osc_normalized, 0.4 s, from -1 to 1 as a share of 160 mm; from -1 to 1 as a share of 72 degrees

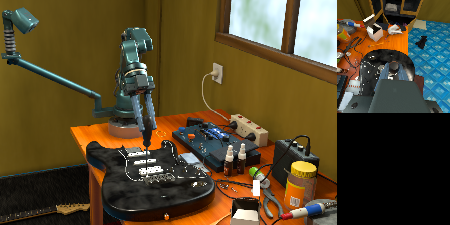R 460 -97 928, 62 1 -78, 2 -100 0, 23. Camera 1474 -485 1359, -86 38 -34, 40 92 3

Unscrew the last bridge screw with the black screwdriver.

[-0.002, -0.005, 0.001, -0.001, 0.000, -0.260, 1.00]
